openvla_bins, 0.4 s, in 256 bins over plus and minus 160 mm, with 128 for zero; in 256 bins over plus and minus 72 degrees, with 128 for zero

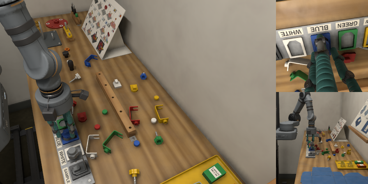R -262 142 736, -4 73 69, -88 -35 32, 40. Base. Camera 672, 4 -73 -69

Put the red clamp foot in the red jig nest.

140 98 143 131 73 77 109 128 128 128
